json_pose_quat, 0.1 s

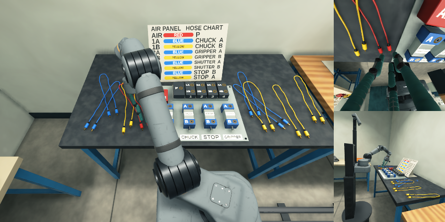R 415 265 62, -45 -18 -87, 73 -64 -25, 32. Base. Head 0 55. Camera 11 168 689, 57 0 -82, 0 -100 0
{"arm": {"position": [0.415, 0.265, 0.062], "rotation": [0.020, -0.870, -0.425, 0.250], "gripper": 0.032}, "base": [0.000, 0.000, 0.000], "head": [-0.002, 0.960]}

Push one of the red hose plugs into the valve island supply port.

{"arm": {"position": [0.418, 0.263, 0.049], "rotation": [0.027, -0.850, -0.416, 0.321]}}
